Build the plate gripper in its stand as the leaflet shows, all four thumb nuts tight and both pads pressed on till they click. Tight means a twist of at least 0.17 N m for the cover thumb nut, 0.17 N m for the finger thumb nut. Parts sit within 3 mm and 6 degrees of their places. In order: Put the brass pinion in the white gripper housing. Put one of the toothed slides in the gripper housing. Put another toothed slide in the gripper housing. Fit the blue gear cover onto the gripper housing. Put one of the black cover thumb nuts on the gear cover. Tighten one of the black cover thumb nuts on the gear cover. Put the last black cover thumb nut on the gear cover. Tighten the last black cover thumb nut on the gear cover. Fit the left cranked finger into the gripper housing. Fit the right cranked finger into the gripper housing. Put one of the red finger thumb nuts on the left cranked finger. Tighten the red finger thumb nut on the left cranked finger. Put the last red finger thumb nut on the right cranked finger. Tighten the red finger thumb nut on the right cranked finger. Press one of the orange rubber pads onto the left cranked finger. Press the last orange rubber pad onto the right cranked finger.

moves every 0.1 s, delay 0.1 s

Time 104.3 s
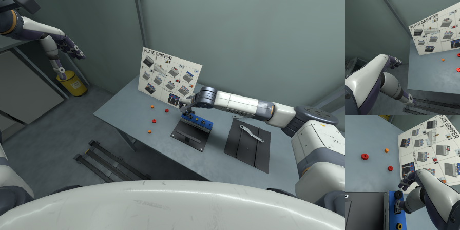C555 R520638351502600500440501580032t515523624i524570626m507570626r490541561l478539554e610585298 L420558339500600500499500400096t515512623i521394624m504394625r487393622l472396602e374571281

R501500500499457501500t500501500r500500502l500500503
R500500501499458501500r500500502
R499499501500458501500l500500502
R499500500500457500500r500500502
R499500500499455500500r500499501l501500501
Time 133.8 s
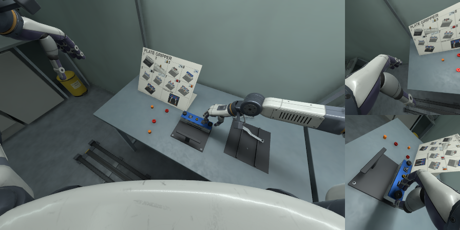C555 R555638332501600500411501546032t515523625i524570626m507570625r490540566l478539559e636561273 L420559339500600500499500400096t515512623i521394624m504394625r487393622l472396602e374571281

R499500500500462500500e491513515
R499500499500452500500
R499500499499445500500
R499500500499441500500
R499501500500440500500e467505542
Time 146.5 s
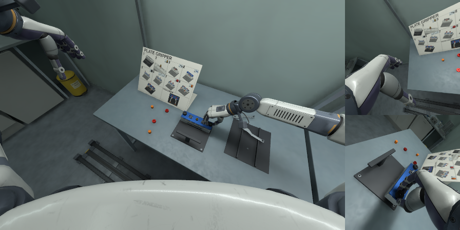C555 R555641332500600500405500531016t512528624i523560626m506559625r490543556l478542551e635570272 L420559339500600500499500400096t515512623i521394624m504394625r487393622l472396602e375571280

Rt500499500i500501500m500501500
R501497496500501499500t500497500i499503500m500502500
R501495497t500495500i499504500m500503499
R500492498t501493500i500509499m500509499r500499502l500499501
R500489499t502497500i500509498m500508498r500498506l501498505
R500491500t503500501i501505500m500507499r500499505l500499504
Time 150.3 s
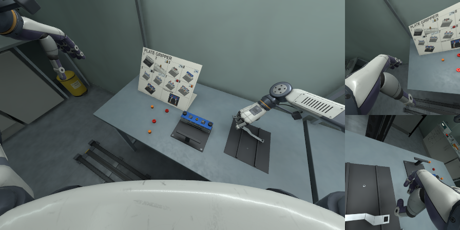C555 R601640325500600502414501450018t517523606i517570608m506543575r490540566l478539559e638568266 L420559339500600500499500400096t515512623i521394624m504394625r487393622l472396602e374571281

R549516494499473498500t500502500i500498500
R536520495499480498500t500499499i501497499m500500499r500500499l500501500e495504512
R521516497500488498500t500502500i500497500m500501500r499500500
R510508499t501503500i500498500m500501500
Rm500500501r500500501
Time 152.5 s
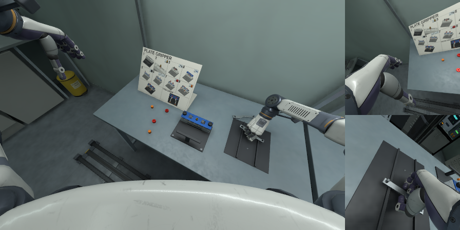C555 R617661323501600501433502425007t517531606i518563608m506543575r490540566l478539559e633575273 L420558339500600500499500400096t515512623i521394624m504394625r487393622l472396602e374571281

Rt500501500i501495500
Rt500502500i500497500
Rt500500499i500498499m500500499r500500499
Rt501504497i501495497m500500497r500500497l501500498
Rt501508496i501492495
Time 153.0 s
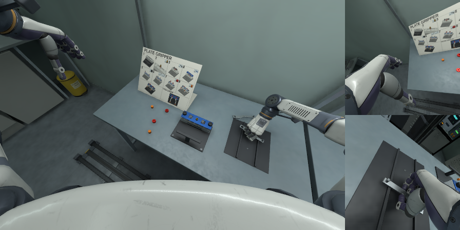C555 R617661323501600501433502425004t517533607i518559608m506543574r490540566l478539559e633575273 L420558339500600500499500400096t515512623i521394624m504394625r487393622l472396602e375571281

Rt501508496m500500497r500500497l501500497
R500499500t501509497i502491496m500500497r500500497
R500497500m500500497r500500497l501500498
R497492500500501500500m500500497r500500497l500500498
R489483501500504500500m500500497r500500497l500500498
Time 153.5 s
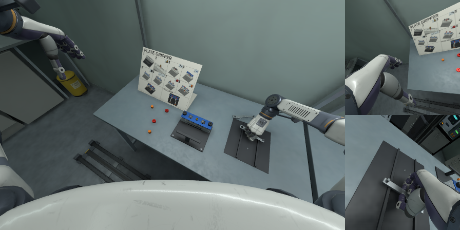C555 R617660323501600501433502425002t518534606i519557608m506544569r490540561l479540556e633575273 L420558339500600500499500400096t515512623i521394624m504394625r487393622l472396602e374571281

R477476503500509500500
R461477505500515500500m500500497r500501498l500501498e505490493
R449482505500519500500e503493497
R443485506500521500500e502495498
R443485506500522501500t501509496m500501498r500501498l500501499e501497499
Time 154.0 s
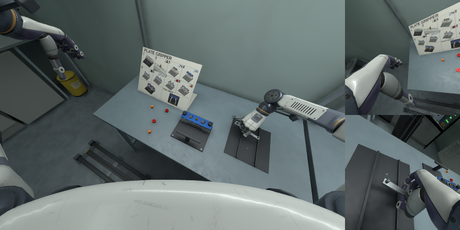C555 R603651324502600501421502439002t518534606i520557608m506544565r490540558l478540553e635571270 L420558339500600500499500400096t515512623i521394624m504394625r487393622l472396602e374571281

R444485506500522501500
R443485506500522501500
R443485506501522501500m500501499r499502499l500501499
R443485506501522501500
R443485507501522502500e495499511
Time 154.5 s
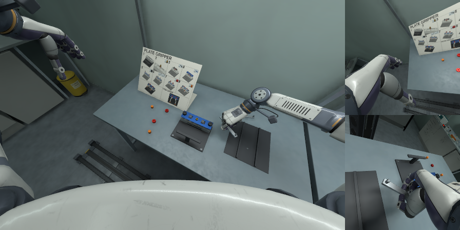C555 R574644327502600500404502473002t517534606i520557608m506545563r490542556l478542551e635571271 L420558339500600500499500400096t515512623i521394624m504394625r487393622l472396602e374571281

R443485507500521502500e492498517
R444486506500521501500
R444486506500522501500
R444485506501522501500
R443485506501522501500
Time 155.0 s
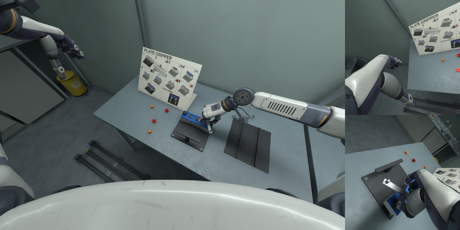C555 R546636330501600499401501510002t517534606i520557608m506545563r490543556l478542551e631570280 L420558339500600500499500400096t515512623i521394624m504394625r487393622l472396602e375571281

R443486506500522500500
R449493505500520501500
R466510504500513501500e478510521
R485523501500507501500
R497519500
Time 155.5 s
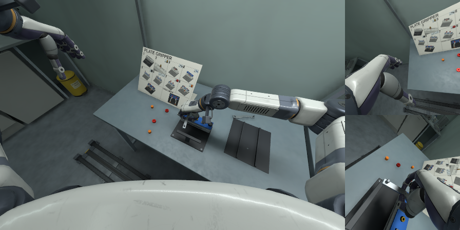C555 R520634333500600499410501543002t517534606i520557608m506545563r490543556l478542551e618575295 L420559339500600500499500400096t515512623i521394624m504394625r487393622l472396602e375571281

hold
hold
R500500500
hold
R500502501502501500500
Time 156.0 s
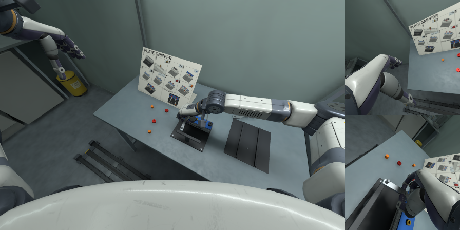C555 R519638333500600500410500544002t517534606i520557608m506545563r490543556l478542551e617576295 L420558339500600500499500400096t515512623i521394624m504394625r487393622l472396602e374571281

R500504501504503501500t502509496
R500505500505504503500
R500505500505504503500
R500506501505504503500
R500506501505504503500
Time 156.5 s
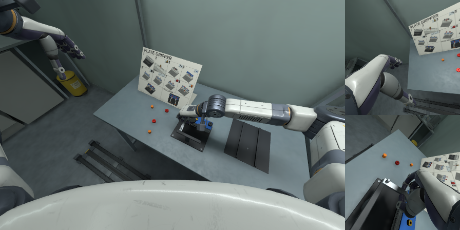C555 R519640334497600506413495548002t518534606i520557608m506545563r490543556l478542551e619579293 L420558339500600500499500400096t515512623i521394624m504394625r487393622l472396602e374571281

R500506501504503502500
R500506500
R499506500
R500507500
R500506500
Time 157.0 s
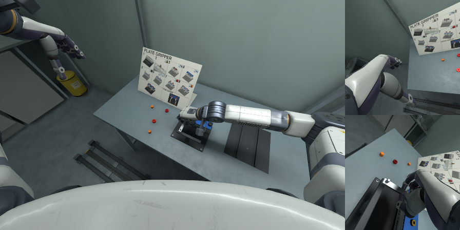C555 R519643334495599511415490551002t518534606i520557608m506545563r490543556l478542551e619583290 L420558339500600500499500400096t515512623i521394624m504394625r487393622l472396602e374571281

R501506500
R500506500
R500506500
R500506500
R500505500
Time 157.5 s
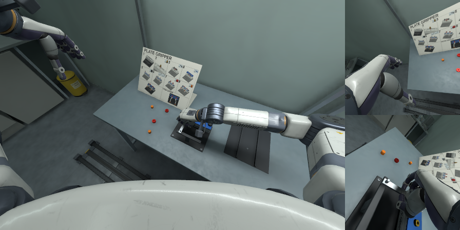C555 R519646334495599511415490551002t518534606i520557608m506545563r490543556l478542551e619584290 L420558339500600500499500400096t515512623i521394624m504394625r487393622l472396602e374571281

R500504499
hold
R500502500t503508497
hold
R500500500
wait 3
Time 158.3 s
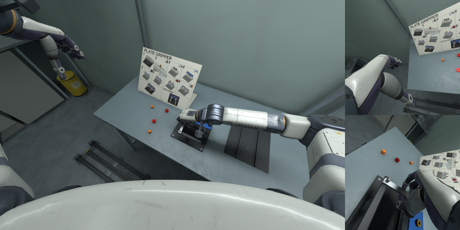C555 R519647334495599511415490551002t519534605i520558608m506545563r490543556l478542551e619585290 L420559339500600500499500400096t515512623i521394624m504394625r487393622l472396602e374571281

hold
R500500500
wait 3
Rt501505499i500494497
Rt500501500i500499500
Rt500498500i500502500
Rt500496501i500504500
Rt500493501i499508499m500499502r500499501l500499501
Rt500493501i499508499m500499505r500499502l501498504
Rt499498499i498504499m500500506r500498506l500499503
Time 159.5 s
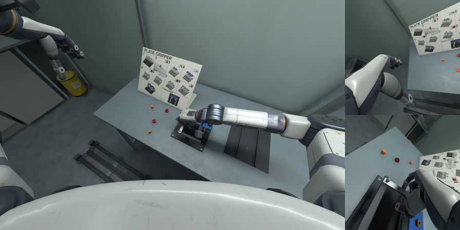C555 R519647334495599511415490551011t518529607i519564608m506545564r490542556l478542551e619585290 L420558339500600500499500400096t515512623i521394624m504394625r487393622l472396602e374571281

Rt499501500m500500506r500499504l501498505
R500494500i499499500m500500506l500500503
R501480500500501500500m500499505r500498503l500500503
R509470502500503500500r500498503l500500502
R527475506499509500500
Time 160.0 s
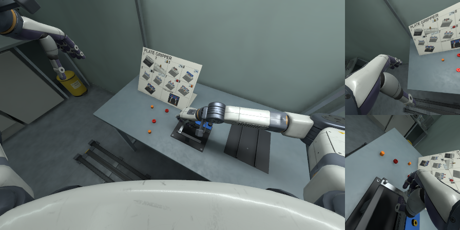C555 R519642334495599511415490552012t517528607i517566608m506544573r490539562l478540557e619583290 L420559339500600500499500400096t515512623i521394624m504394625r487393622l472396602e374571281

R543488510498514500500m500500501r500500502
R552498512497516500500r500501501l501500501
R554503513498517500500r500501501
R554506512498517500500r500501501
R554506512498517500500r500501501l500499501e517487474
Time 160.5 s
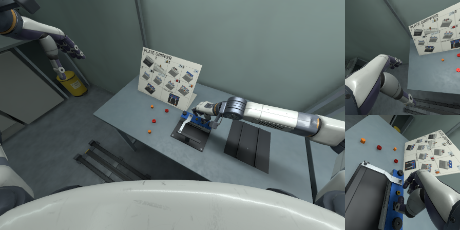C555 R545638340497600509433492574012t517528607i517566608m506544574r490540565l479540559e632576275 L420558339500600500499500400096t515512623i521394624m504394625r487393622l472396602e374571281

R554505512498517500500
R554505513497517500500
R555506513497517500500
R555506513498518499500
R555506512498518499500
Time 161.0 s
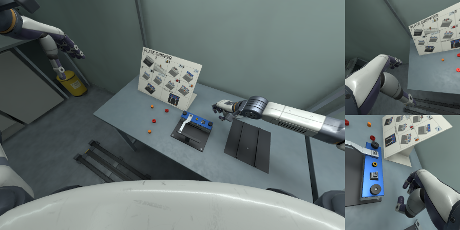C555 R570640346499600505455495589012t517528607i517566608m506544574r490540566l478539560e637571266 L420558339500600500499500400096t515512623i521394624m504394625r487393622l472396602e374571281

R554505512498517500500
R554505513498517500500
R555506513498518500500
R555506512498518500500
R555505512498517499500e501496498
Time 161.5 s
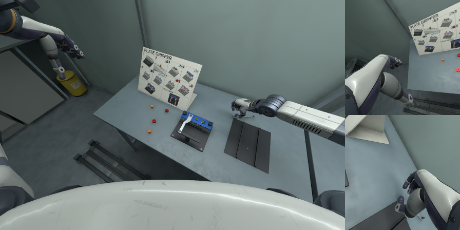C555 R597643352500600501485499599012t517528607i517566608m506544574r490540566l478539560e640568259 L420558339500600500499500400096t515512623i521394624m504394625r487393622l472396602e375571281

R554505512498517499500e500496502
R550507512498516500500
R538513509499512500500
R524515506499508499500
R511510502
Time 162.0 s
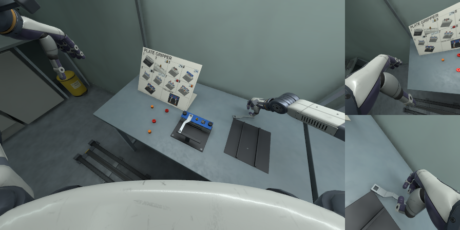C555 R621648357500600498510502599012t517528607i517566608m506544574r490540566l478539560e640568259 L420558339500600500499500400096t515512623i521394624m504394625r487393622l472396602e374571281

hold
hold
hold
R499512501501500501500
R499523502502500501500
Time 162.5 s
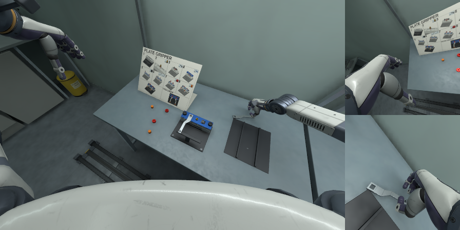C555 R623649357500600498512502599012t517528607i517566608m506544574r490540566l478539560e640569260 L420558339500600500499500400096t515512623i521394624m504394625r487393622l472396602e375571281

R499528502
R500523501
R500520500501500500500
R499517500
R500511500
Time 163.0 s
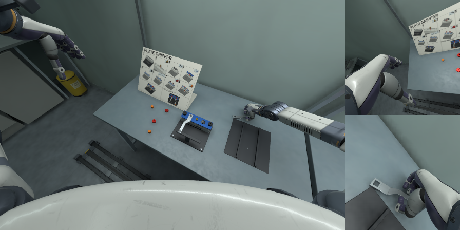C555 R622661358499600500512500599012t517528607i517566608m506544574r490540566l478539560e638573263 L420558339500600500499500400096t515512623i521394624m504394625r487393622l472396602e375571281

hold
Rt500499500
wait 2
Rt500505500i500496501
hold
Ri500495500
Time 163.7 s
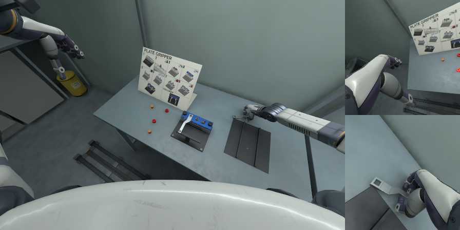C555 R622663358499600501512499599009t517530606i518564607m506544574r490540566l478539560e637575264 L420558339500600500499500400096t515512623i521394624m504394625r487393622l472396602e375571281

Ri500495500
hold
Rt500497500i500496500
Rt500500499i500498499l501500499
Rt501505497i501496497m500500497r500500497l501500497
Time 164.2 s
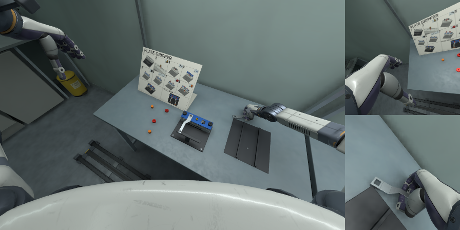C555 R622663358499600501512499599005t517531606i518559607m506544574r490540566l478539560e637575263 L420558339500600500499500400096t515512623i521394624m504394625r487393622l472396602e375571281

Rt501509496i501494496
Rm500500497r500500497
R500500499t500508497i501492497m500500497r500500497l501501497
R500497500m500500497
R498491499500497500500t501507497m500500497r500500497
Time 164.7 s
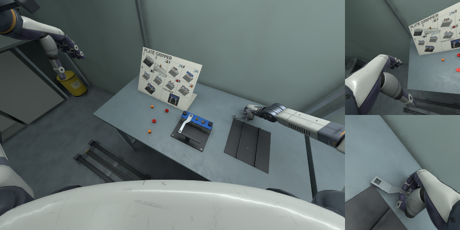C555 R622663358499600500512500599002t518534605i518559607m506544570r490540562l479540555e637575263 L420558339500600500499500400096t515512623i521394624m504394625r487393622l472396602e375571281

R493481497500490500500i502491496m500500497r500501497l500500498
R488478494500481500500
R483483492500474500500t501508497m500500497r500501497l500500498e504484497
R481490491500469500500
R480492491500468500500
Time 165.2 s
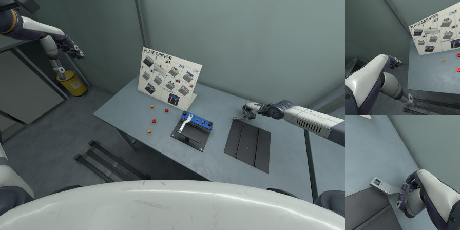C555 R617656355500600500484500599002t518534606i519558607m506544565r490541558l479540553e639570261 L420558339500600500499500400096t515512623i521394624m504394625r487393622l472396602e375571281

R480492490500468500500m500501498r500501499l500501499
R478492489500466501500
R477491488500463501500
R474491488500460501500r499501499l500501499
R474491488500459500500
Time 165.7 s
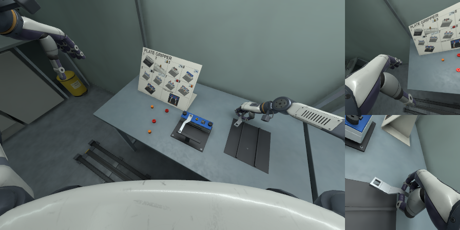C555 R606651350500600500431500573002t518534606i519558608m506545563r490542556l478541551e639569261 L420558339500600500499500400096t515512623i521394624m504394625r487393622l472396602e374571281

R474492488500459500500
R474491488500459500500
R474491488500460500500e490505523
R475490487499460500500e489502525
R475491487499460500500
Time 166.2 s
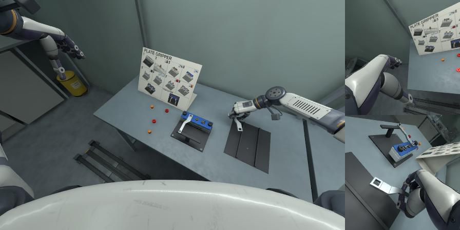C555 R593647344499600501401499511002t518534606i519558608m506545563r490542556l478542551e636573269 L420559339500600500499500400096t515512623i521394624m504394625r487393622l472396602e374571281

R474491488500459500500
R474492488500459499500
R475491488499460499500
R475491487499460499500e483499527
R475491487500460499500e482496528
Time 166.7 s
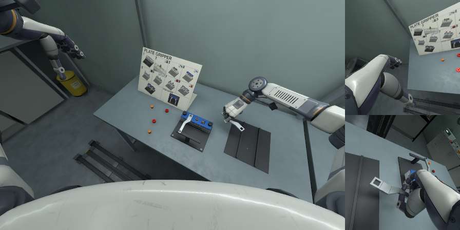C555 R579642336499600501422499438002t518534606i519558608m506545563r490542556l478542551e627574283 L420558339500600500499500400096t515512623i521394624m504394625r487393622l472396602e374571281

R475491488500460499500e481495527
R474491488499460499500e480497525
R474491488499460499500e479499524
R474491488499460500500e478498524
R474491488499460500500e478498522
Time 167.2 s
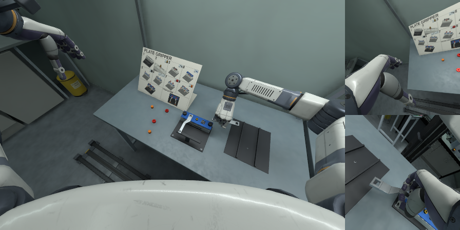C555 R567638331500600500474500404002t518534606i519558608m506545563r490542556l478542551e620573293 L420559339500600500499500400096t515512623i521394624m504394625r487393622l472396602e374571281

R474490488499460499500e476487525
R474491487499460499500e474474527
R474490488499461499500e470467528
R474491487499461500500e469466525
R475491487499461500500e468470522
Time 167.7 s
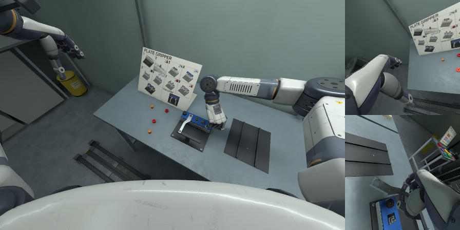C555 R554633325501600499543499410002t518534606i519558608m506545563r490542556l478542551e607564306 L420559339500600500499500400096t515512623i521394624m504394625r487393622l472396602e374571281

R475491487499461500500e464470520
R475492488499461499500e465478517
R479502490499468499500e471492513
R487519494499480500500
R495524498499491500500
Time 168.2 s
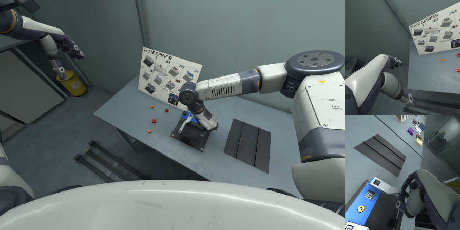C555 R543631319502600498588497452002t518534606i519558608m506545563r490542556l478542551e591552316 L420559339500600500499500400096t515512623i521394624m504394625r487393622l472396602e375571281

R499516500
R500504500
hold
hold
hold
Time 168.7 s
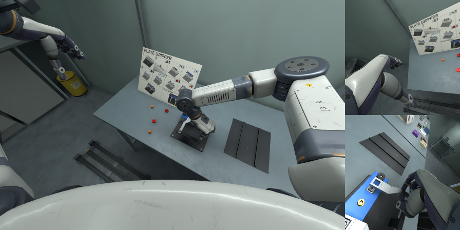C555 R542637318502600498590497456002t518534606i519558608m506545563r490542556l478542551e588556317 L420559339500600500499500400096t515512623i521394624m504394625r487393622l472396602e374571281

R500502501500501498500
R499505501499501496500
R498506500499501494500
R498506500499501494500
R499506500499502494500
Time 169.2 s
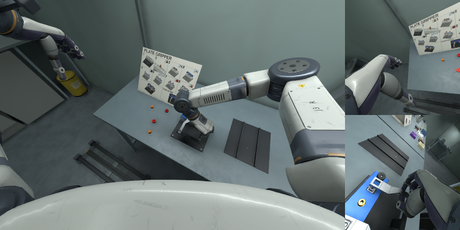C555 R542639318508600497589491455002t518534606i519558608m506545563r490542556l478542551e585558318 L420559339500600500499500400096t515512623i521394624m504394625r487393622l472396602e374571281

R499506500
R500506500500500498500
R500506500
R500506500
R500506500
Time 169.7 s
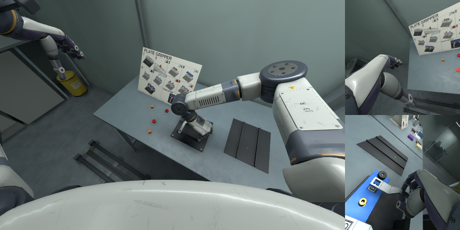C555 R542642318513599496588487454002t518534606i519558608m506545563r490542556l478542551e581560319 L420559339500600500499500400096t515512623i521394624m504394625r487393622l472396602e374571281

R500506500
R500506500
R500506500
R500506500
R500505500
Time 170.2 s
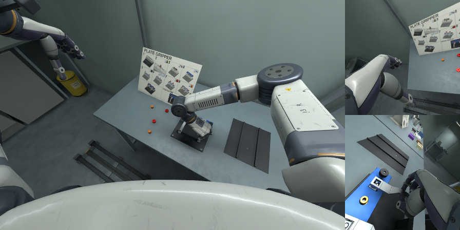C555 R542645318513599496588486454002t518534606i519558608m506545563r490542556l478542551e581562319 L420559339500600500499500400096t515512623i521394624m504394625r487393622l472396602e374571281

R500503500
Rt501507498i501491495r500501500
hold
hold
R500500500
hold
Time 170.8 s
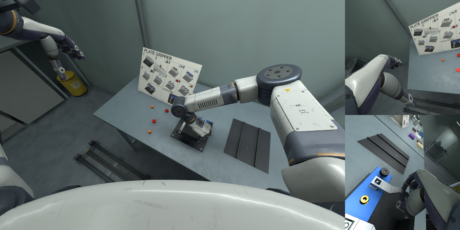C555 R542646318513599496588487454002t518535605i519558607m506545563r490543556l478542551e580563319 L420559339500600500499500400096t515512623i521394624m504394625r487393622l472396602e374571281

hold
hold
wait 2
R499501501500501500500
R498501502500502500500
R496500502500503500500
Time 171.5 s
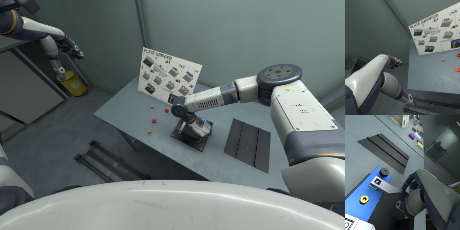C555 R542645319513599496588487454002t518534606i519558608m506545563r490543556l478542551e580563319 L420559339500600500499500400096t515512623i521394624m504394625r487393622l472396602e374571281

hold
R499501501499501501500
R501501501498500501500
R501502501496500502500
R500502500496500502500
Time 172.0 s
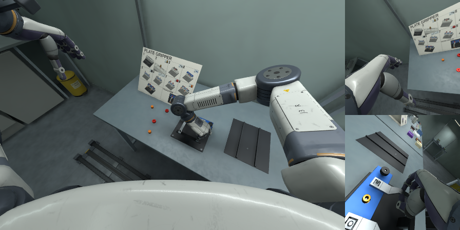C555 R541646319512599494587487452002t518534606i519558608m506545563r490543556l478542551e580564319 L420559339500600500499500400096t515512623i521394624m504394625r487393622l472396602e375571281

R500502500496500502500
hold
hold
R500500500502500499500
hold
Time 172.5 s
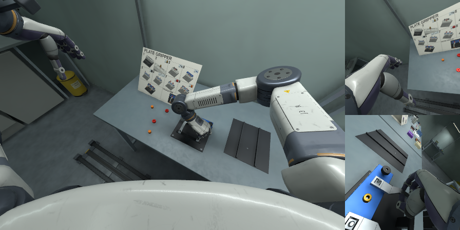C555 R541646319510599489587486453002t518534606i519558607m506545563r490543556l478542551e581564318 L420559339500600500499500400096t515512623i521394624m504394625r487393622l472396602e374571281

hold
hold
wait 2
R502500499501501500500
R503500498
R504500497
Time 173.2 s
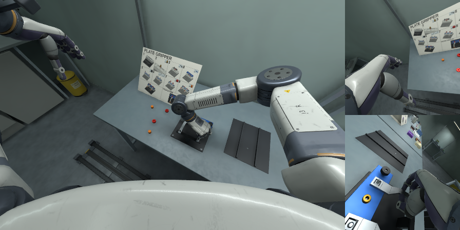C555 R541646319511599492587487452002t518534606i519558607m506545563r490543556l478542551e581564318 L420559339500600500499500400096t515512623i521394624m504394625r487393622l472396602e375571281

R504500497500501500500
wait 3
Rt501504498i501495497
Rt500499500i500499500
Rt500498500i500502500
Rt500496500i500504500
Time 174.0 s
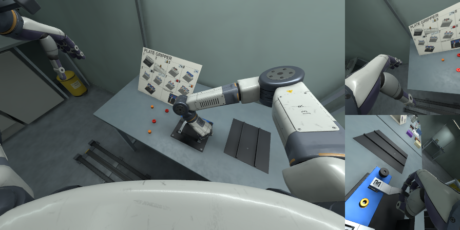C555 R542646318511599492586487451004t518533606i519558608m506545563r490543556l478542551e582564318 L420559339500600500499500400096t515512623i521394624m504394625r487393622l472396602e374571281

Rt500494500i499508500m500499503r500499502l500499501
Rt500494501m500500506r500497504l501498505
Rt500498500i499504500m500500506r500499505l500499504
Rm500500506r500499503l501498504
R500496500m500499505r500500502l501499504
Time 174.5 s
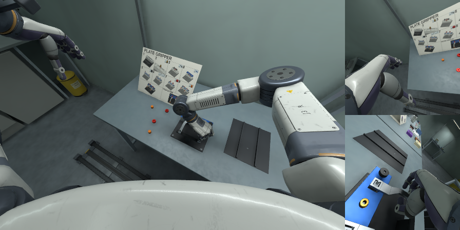C555 R542646318510599492586487451014t518527607i518566608m506544569r490541560l478540555e582564318 L420559339500600500499500400096t515512623i521394624m504394625r487393622l472396602e374571281

R500488500m500499504r500500502l501499504e500489501
R500482499r500500502e498480502
R499482497r500500502e497479502
R499487496m500500501r500500502l500500501e498486501
R499493497r500500502
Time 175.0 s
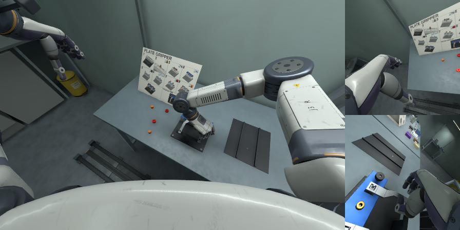C555 R542640317510599492586487451012t518527606i518566608m506543574r490541563l479539559e582558318 L420559339500600500499500400096t515512623i521394624m504394625r487393622l472396602e374571281

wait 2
Rr500499501
hold
Rt500498504i499504506m500500504
Rt500488514i500516515m499505522
Rt499473518i501530517m498529544
